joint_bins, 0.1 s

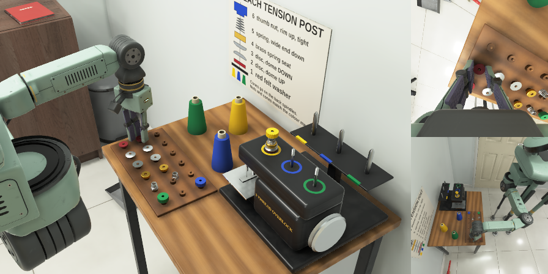R joints -102 89 86 99 90 94 157, 541 415 27, 0 0 -100, 44 -90 0, 23. Torso joints 580. Base. Camera 220 -506 715, 40 70 -59, 85 -52 -3

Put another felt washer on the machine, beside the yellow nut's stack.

128 129 127 128 127 129 129 37 128 128 128 128
